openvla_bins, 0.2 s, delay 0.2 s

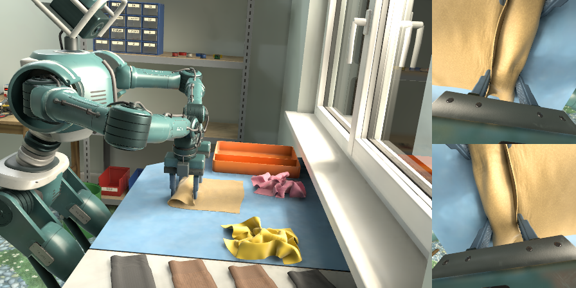R -93 145 1232, -4 93 38, 100 7 -6, 53. L -80 110 1355, -6 98 17, -100 -7 6, 52. Base. Camera 1242, 6 -96 -28

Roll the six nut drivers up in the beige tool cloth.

129 128 127 128 128 128 101 128 128 128 128 128 128 101 128 128 128
